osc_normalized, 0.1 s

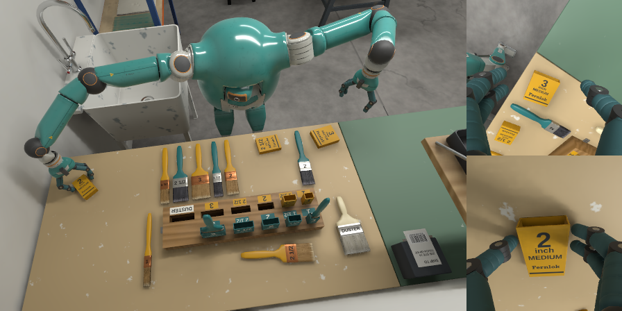R 401 -721 22, 16 12 -98, -62 78 0, 67, tips 0 -43 145, 12 41 147, -12 41 147. L 279 427 176, -1 0 -100, 85 52 -1, 92, tips 0 55 146, 12 -54 147, -12 -54 147. Base. Camera 904 -93 1010, -48 2 -88, 12 99 -5

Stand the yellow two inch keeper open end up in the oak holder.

[0.000, 0.000, 0.000, 0.000, 0.000, 0.000, -0.06, 0.000, 0.000, 0.000, 0.000, 0.000, 0.000, 0.000, 0.000, 0.000, 0.000, 0.000, 0.000, 0.000, 0.000, 0.000, -0.47, 0.000, 0.000, 0.000, 0.000, 0.000, 0.000, 0.000, 0.000, 0.000, 0.000, 0.000, 0.000]
